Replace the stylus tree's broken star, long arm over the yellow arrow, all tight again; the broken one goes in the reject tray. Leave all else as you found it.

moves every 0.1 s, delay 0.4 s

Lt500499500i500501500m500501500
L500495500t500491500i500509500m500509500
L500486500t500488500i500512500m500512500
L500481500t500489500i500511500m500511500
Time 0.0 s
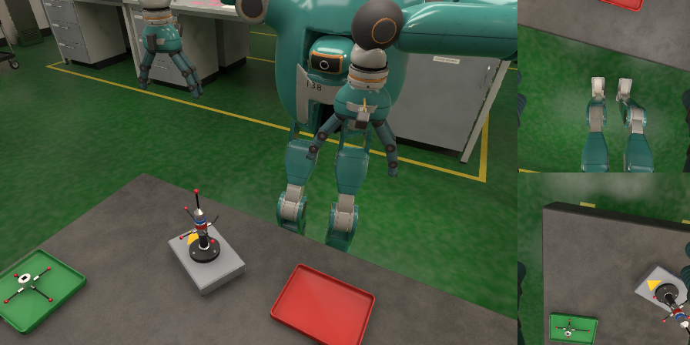C536 R446573447499600500595501470126t500425646i512574647m488574647e430497517 L544583380500600501405500530126t500575645i512426647m488426647e618528389

L500480500t500491500i500511500m500511500
L500486500t500493500i500511500m500511500
L500494500t500494500i500511500m500511500
Lt500494500i500511500m500511500
Lt500494500i500511500m500511500
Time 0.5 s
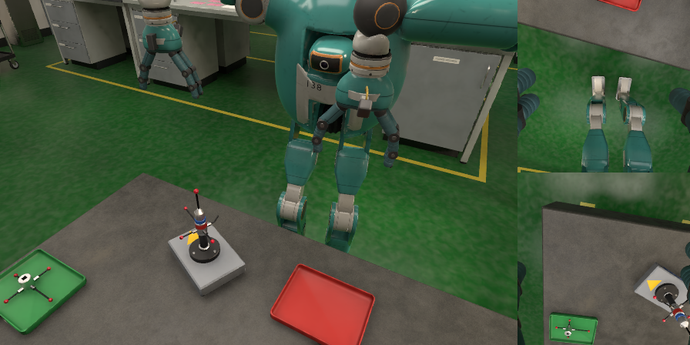C536 R446573447499600500595501470126t500425646i512574647m488574647e430497517 L544576380500600501405500530106t500562646i512439647m488439647e618525389

Lt500493500i500511500m500511500
Lt500492500i500511500m500511500
Lt500491500i500512500m500512500 B501499498
Lt500491500i500505500m500505500 B507497488
Lt500491500i500505500m500505500 B516492472
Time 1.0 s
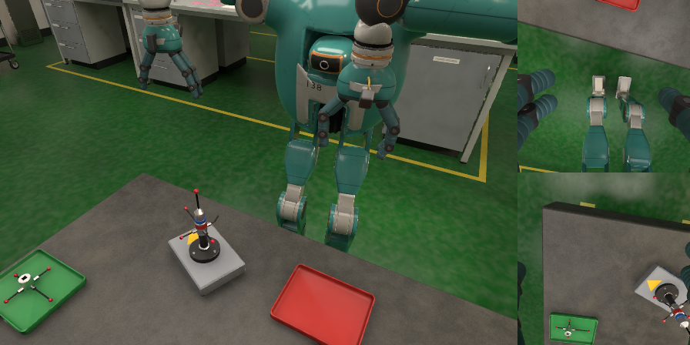C536 R446573447499600500595501470126t500425646i512574647m488574647e430497517 L544574380500600501405500530080t500553646i512456647m488456647e618524389

Lt500491500i500503500m500503500 B525486455
Lt500500499i500502499m500502499 B532482443
Lt500490498i500510498m500510498 B536479435
Lt500495500i500501500m500501500 B536479434
Lt500495500 B534480438
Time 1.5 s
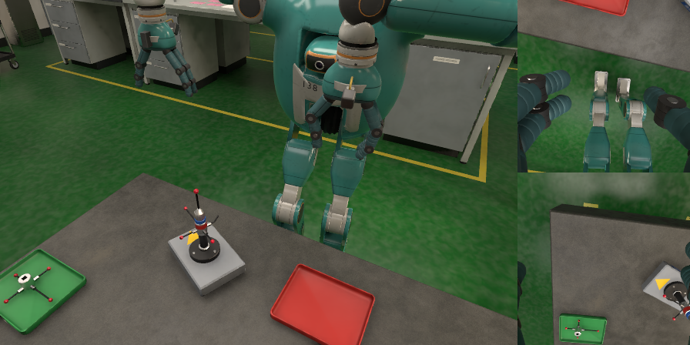C536 R438573451499600500593501463126t500425646i512574647m488574647e427497522 L531574378500600501407499537057t500540646i512466647m488466647e604524380

Lt500499501i500497501m500497501 B529483447
B522488460
B512493477
hold
hold
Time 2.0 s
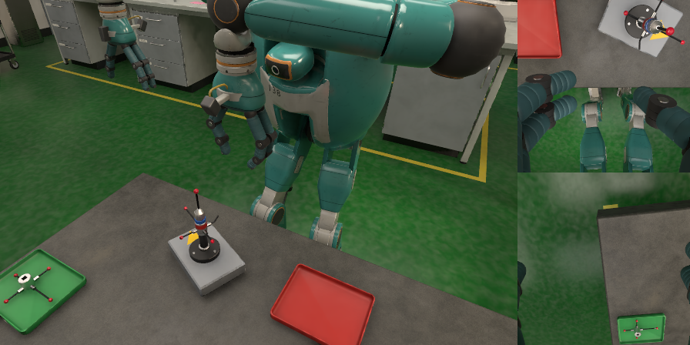C536 R412573467500600501582501442126t500425646i512574647m488574647e418497539 L486574374500600501418500558048t500533645i512469647m488469647e559524360

hold
hold
hold
hold
hold
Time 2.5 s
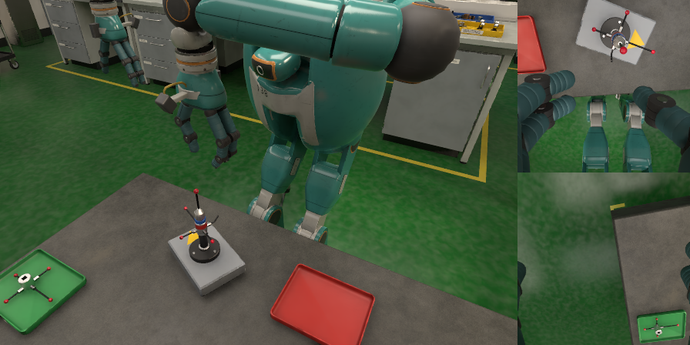C536 R409573471499600501579501439126t500425646i512574647m488574647e417497543 L479574375500600501421500561047t500533646i512469647m488469647e551524358

hold
hold
R499502500499501499500
R499504499498502499500
R499505498497503498500
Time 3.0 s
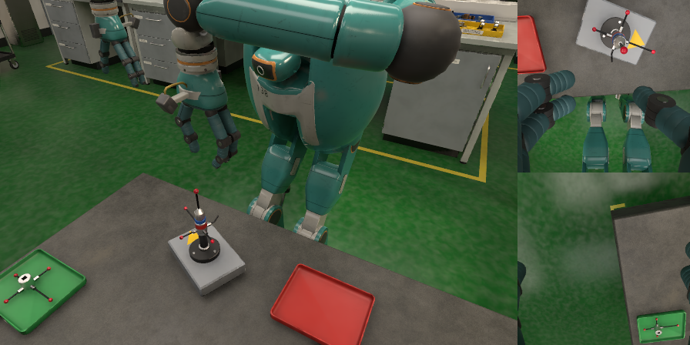C536 R409573471499600501579501439126t500425646i512574647m488574647e417497543 L479574375500600501421500561047t500533646i512469647m488469647e551524358

R500507497497504497500e494515506
R501510496496505496500e492521506
R502512494495505495500e491525506
R504514490494504494500e490528504
R507517486495504493500e487532499
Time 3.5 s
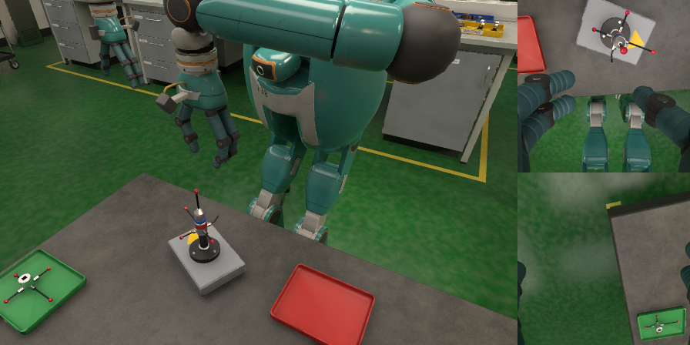C536 R409575470502600497577496436126t500425646i512574647m488574647e416501544 L479574375500600501421500561047t500533646i512469647m488469647e551524358

R512519482495503492500
R517519476494502492500e486536490
R522521473495501491500e485538485
R527519468496499491500e485538476
R532517464497497492500e485536468
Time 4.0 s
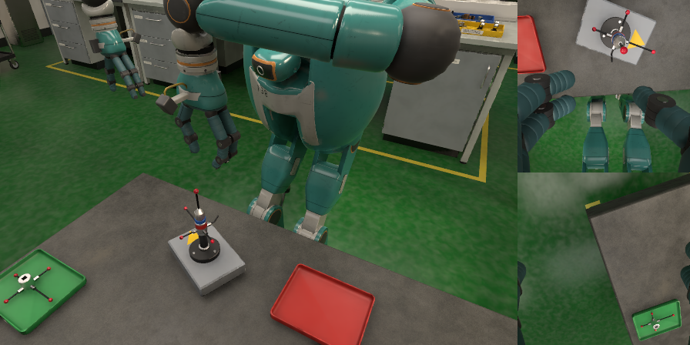C536 R412583464513598487570481431126t500425646i512574647m488574647e410517545 L479574375500600501421500561047t500533646i512469647m488469647e551524358

R538516462497495492500e487533462
R544515462498493493500e489529456
R548510462499491495500e492523449
R553509465500489497500e495518443
R555508468501488499500e499512440
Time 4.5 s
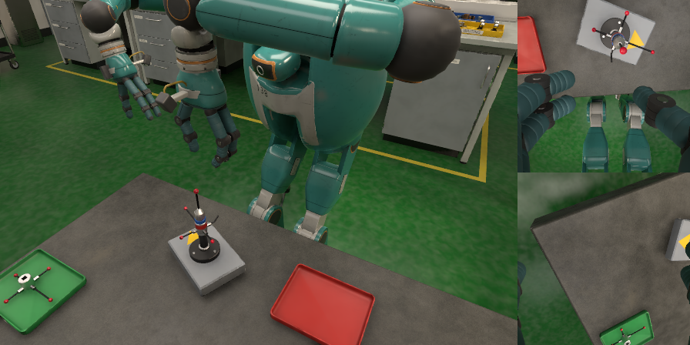C536 R428594446530594481568465435126t500425646i512574647m488574647e402538531 L479575375500600501421500561047t500533646i512469647m488469647e551525358

R554506473501487502500e503505438
R552505478501487504500e507498439
R550506484501487506500e511493441
R545505488501487507500e515488443
R540506493501487509500e518484447
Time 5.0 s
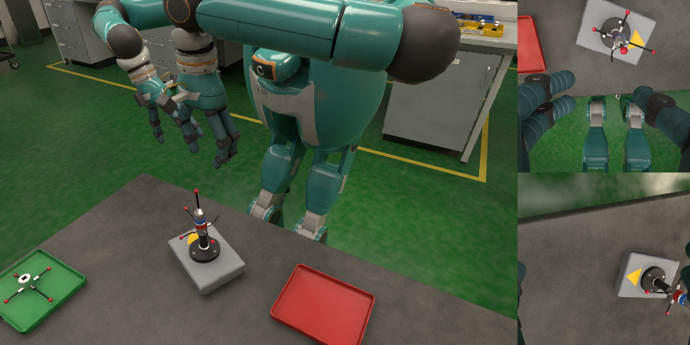C536 R456599427536592488578463450126t500425646i512574647m488574647e400546500 L479574375500600500421500561047t500533646i512469647m488469647e551524358

R534507496501488510500e521482452
R528507499500489511500e522480458
R522508500500490511500e522481463
R516507501500491510500e521482468
R512505501500493509500e520483474
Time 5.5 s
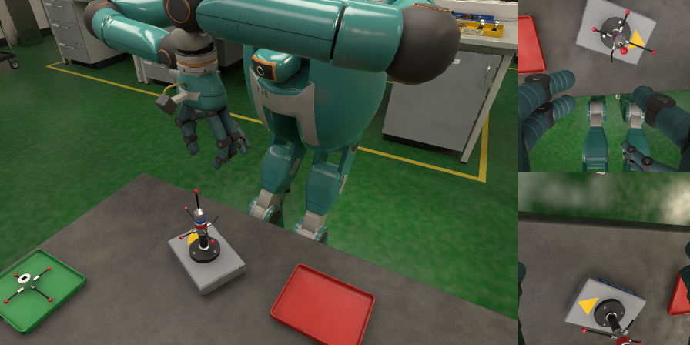C536 R479602421524597498592477470126t500425646i512574647m488574647e408539470 L479574375500600501421500561047t500533646i512469647m488469647e551524358

R508505502499494508500e518485480
R505504501499495507500e515487484
R503504501500496505500e512491488
R502502500500498504500
hold
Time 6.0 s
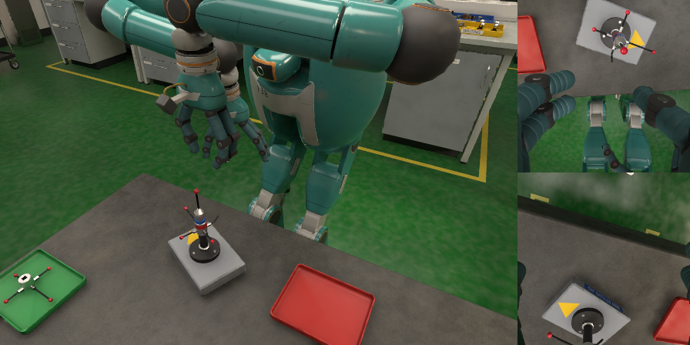C536 R487606421506600500599494485126t500425646i512574647m488574647e419529453 L479574375500600501421500561047t500533646i512469647m488469647e551524358

hold
hold
hold
R499499497t500508500i500492500m500492500 L503502496
R499498494500502500500t500512500i500488500m500488500 L506503493
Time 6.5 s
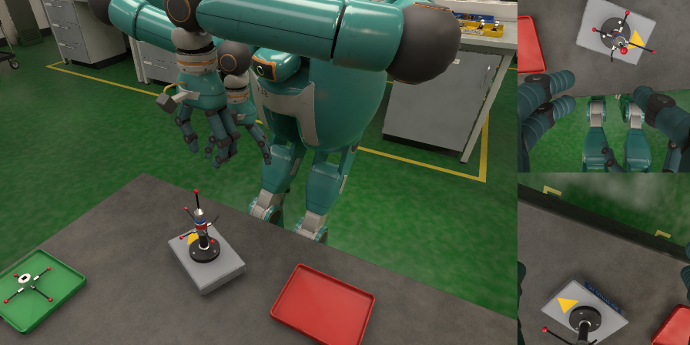C536 R488607422500600500599500488126t500425646i512574647m488574647e423527450 L479574375500600501421500561047t500533646i512469647m488469647e551524358

R499497493500503500500t500511500i500489500m500489500 L507504491
R499496493500503500500t500509499i500490499m500490499 L507504490
R498496492500503500500t500507500i500489500m500489500 L509505488
R498496492500503500500t500506500i500489500m500489500 L512506486
R498495489500503500500t500506500i500488500m500488500 L513507484
R497494487500504500500t500507500i500489500m500489500 L514507482
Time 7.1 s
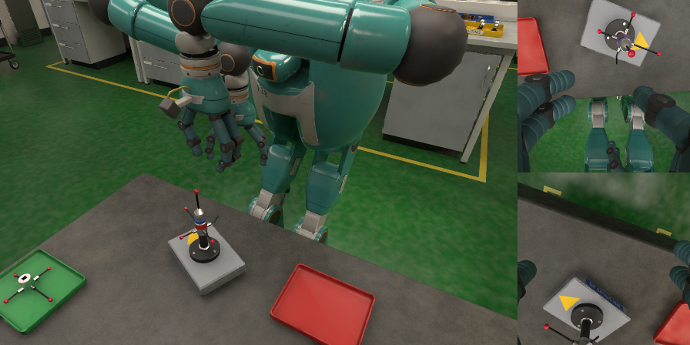C536 R487606419500600500599500485108t500437646i512562647m488562647e423526449 L481576372500600501421500561047t500533646i512469647m488469647e554525357

R496494486500505500500t500507500i500489500m500489500 L514507482
R496494486500505500500t500508500i500488500m500488500 L514507483
R497494486500505500500t500508500i500488500m500488500 L513507483
R497494486500506500500t500509500i500495500m500495500 L513507483
R497493485499506500500t500509500i500495500m500495500 L514507482
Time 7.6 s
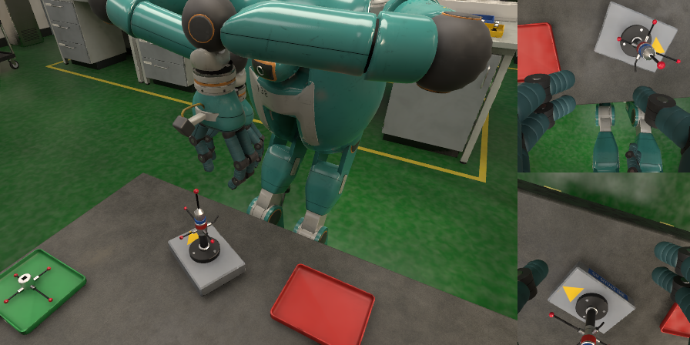C536 R486603414500600500598500479082t500446646i512546647m488546647e424525449 L487579364500600501421500561047t500533646i512469647m488469647e562527355

R497493485499505500500t500509500i500497500m500497500 L514508482
R497494486500505500500t500500499i500498500m500498500 L514507482
R497494486500505500500t500508498i500491498m500491498 L514507483
R497493485500505500500t500504500i500499500m500499500 L514507483
R497493485500505500500t500505500 L513507483
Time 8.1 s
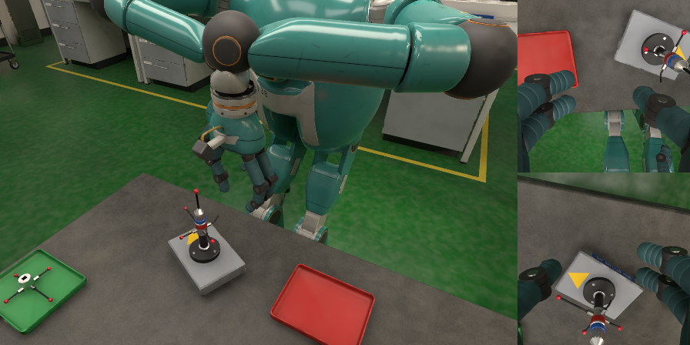C536 R484600406500600500595500469058t500459646i512534647m488534647e425524448 L495583354500600501421500561047t500533646i512469647m488469647e570529355

R496494486500505500500t500503500i500500501m500500501 L514508482
R496494486500505500500t500502500i500502500m500502500 L513507483
R497494486500505500500i500501500m500501500 L514507483
R497494486500505500500 L514507483
R497494486499505500500 L513507483499500500500
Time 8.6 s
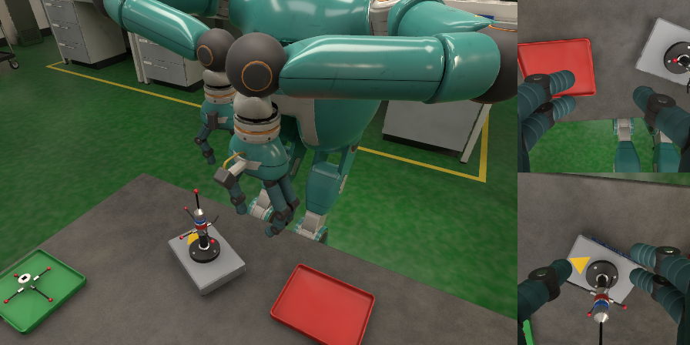C536 R482596398500600500592500460048t500465645i512531647m488531647e427523446 L502587345500600501421500561047t500533646i512469647m488469647e577530355

R497494487499505500500 L513507483
R498495489500504500500 L513507484
R498496491500503500500 L512506484
R498496493500503500500 L510505487
R498496494500503500500 L508504491
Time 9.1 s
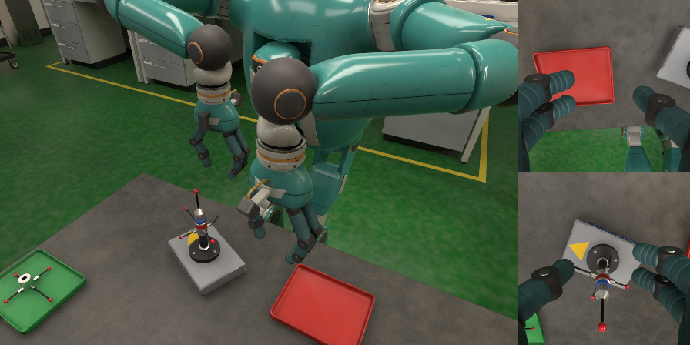C536 R480593391500600500588500452047t500467645i512531647m488531647e430522444 L509591336500600500421500561047t500533646i512469647m488469647e582531355

R498497494500502500500 L506503493
R499498494500502500500 L505503493
R500499496 L503502495
R500499498
L500500500
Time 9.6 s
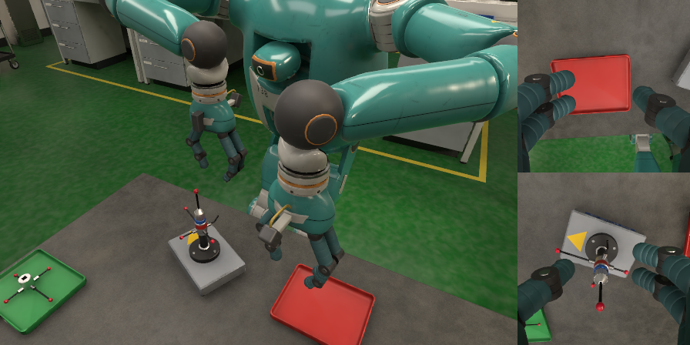C536 R479591386500600500584500446047t500467645i512531647m488531647e432521443 L515594329500600500421500561047t500533646i512469647m488469647e585532355

hold
R499502500t500504500i500496500m500496500
R495508495i500495500m500495500
R490516489t500504500i500495500m500495500
R484526483t500504500i500495500m500495500
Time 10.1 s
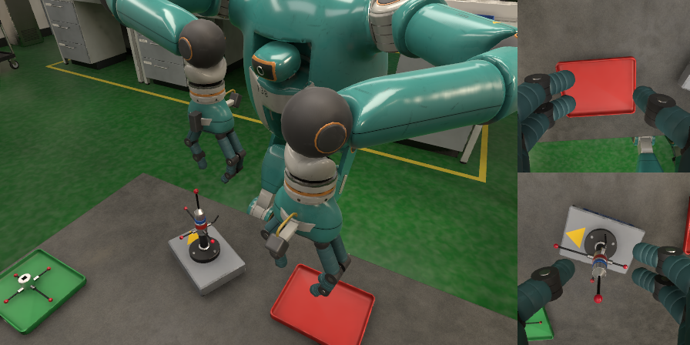C536 R479590385500600500584500445047t500467645i512531647m488531647e432521442 L516594327500600500421500561047t500533646i512469647m488469647e585532355

R481532480t500504500i500495500m500495500
R484531484t500504500
R489526489i500497499m500497499
R495520495t500509498i500492498m500492498
R498515498t500502500i500498500m500498500
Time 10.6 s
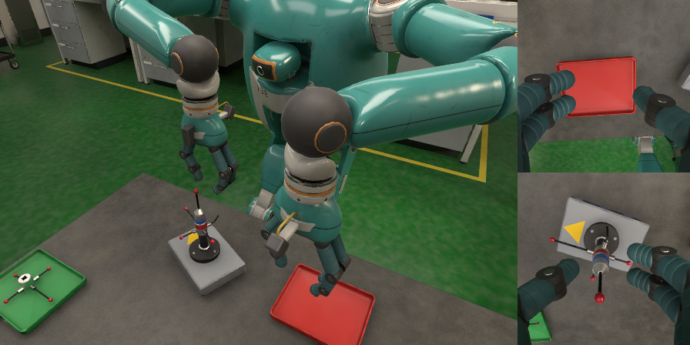C536 R473599380501600501584500445036t500472645i512526647m488526647e434528440 L516594327500600500421500561047t500533646i512469647m488469647e585532355

R499508499t500500501i500501501m500501501
Rt500497501
hold
hold
Rt500505500i500495500m500495500
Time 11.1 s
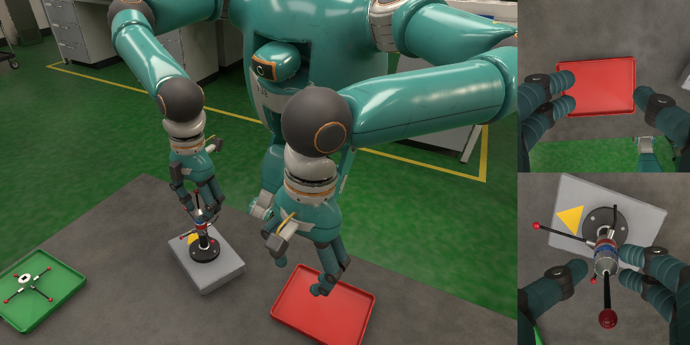C536 R469610376500600500584500445023t500479644i512519646m488519646e435534439 L516594327500600500421500561047t500533646i512469647m488469647e585532355

Rt500505500
Ri500494500m500494500
Rt500505500i500494500m500494500
Rt500505500i500494500m500494500
Ri500494500m500494500
Rt500505500i500499499m500494499
